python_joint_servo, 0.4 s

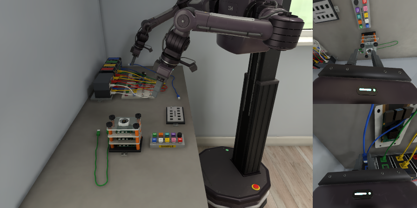R joints 83 75 -109 72 -41 0 105, 537 -583 79, 39 -11 -91, 27 96 0, 13. L joints 92 66 -86 100 -74 -1 97, 555 293 250, 34 -17 -93, 47 88 1, 40. Torso joints 776. Base. Camera 734 1112 640, -19 -86 -47, -97 23 -3
right.servo_j([1.454, 1.310, -1.910, 1.252, -0.717, 0.000, 1.838])
right.gripper.move(0.013)
left.servo_j([1.607, 1.144, -1.494, 1.753, -1.290, -0.020, 1.690])
left.gripper.move(0.040)
torso.move(0.776)
base.move(0.000, 0.000, 0.000)

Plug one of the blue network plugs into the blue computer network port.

right.servo_j([1.445, 1.223, -1.895, 1.137, -0.734, 0.040, 1.830])
right.gripper.move(0.000)
left.servo_j([1.606, 1.142, -1.494, 1.750, -1.290, -0.020, 1.689])
